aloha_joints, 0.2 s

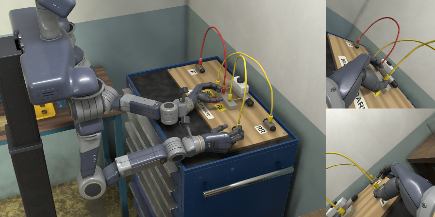R joints 86 6 -81 99 23 -10 59, 590 -233 74, 82 56 -14, 58 -79 19, 40, tips 15 19 124, 24 74 125, 6 74 125, -10 40 66, -22 39 59. L joints -21 33 -31 65 -71 -70 161, 645 -16 72, 95 -26 -17, -29 -94 -19, 40, tips 16 -20 124, 24 -74 125, 6 -75 125, -10 -41 62, -22 -40 55. Torso joints 638. Base. Camera -105 -1406 1124, 28 76 -58, 94 -35 -1
[-0.371, 0.568, -0.543, 1.133, -1.245, -1.222, 2.812, 0.42, 0.016, -0.020, 0.124, 0.024, -0.074, 0.125, 0.006, -0.075, 0.125, -0.010, -0.041, 0.062, -0.022, -0.040, 0.055, 1.508, 0.106, -1.409, 1.723, 0.407, -0.178, 1.035, 0.42, 0.015, 0.019, 0.124, 0.024, 0.074, 0.125, 0.006, 0.074, 0.125, -0.010, 0.040, 0.066, -0.022, 0.039, 0.059, 0.638, 0.000, 0.000, 0.000]

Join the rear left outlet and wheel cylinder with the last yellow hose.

[-0.364, 0.525, -0.549, 1.210, -1.252, -1.241, 2.777, 0.42, 0.015, -0.019, 0.124, 0.024, -0.074, 0.126, 0.006, -0.074, 0.125, -0.010, -0.041, 0.064, -0.022, -0.040, 0.057, 1.799, 0.166, -1.708, 1.772, 0.341, -0.182, 1.158, 0.42, 0.015, 0.019, 0.124, 0.024, 0.074, 0.125, 0.006, 0.075, 0.125, -0.010, 0.040, 0.066, -0.021, 0.039, 0.059, 0.638, 0.000, 0.000, 0.000]
